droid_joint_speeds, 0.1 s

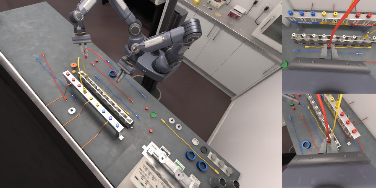R joints 45 32 51 91 -8 51 -68, 539 -202 227, 28 59 -76, 91 -41 2, 11. L joints -20 24 13 119 -86 40 92, 491 71 199, 67 2 -74, -3 -100 -5, 11. Torso joints 522. Base. Camera 905 463 956, -49 -24 -84, -67 72 18

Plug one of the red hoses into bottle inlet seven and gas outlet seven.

[-0.39, 0.37, -0.19, -0.57, -0.11, 0.12, 0.12, 1.00, -0.06, 0.14, -0.07, -0.05, -0.28, 0.10, 0.53, 1.00, 0.000, 0.000, 0.000, 0.00]
